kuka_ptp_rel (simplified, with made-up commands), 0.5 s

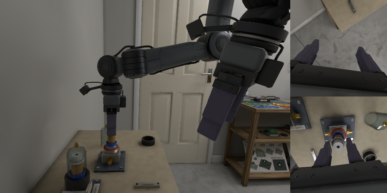R joints 0 -5 -12 81 34 -81 152, 413 -174 121, 0 0 -100, 10 -99 0, 39. L joints -37 17 -35 134 36 -77 138, 202 116 253, 19 -17 -97, -67 -74 0, 94. Torso joints 664. Base. Camera 352 384 344, -9 -98 -19, -100 8 4

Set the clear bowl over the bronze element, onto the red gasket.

R: PTP_REL {A1 -1.48, A2 2.83, A3 -1.02, A4 5.43, A5 -6.23, A6 -3.45, A7 -9.79}
R: GRIP(49.6)
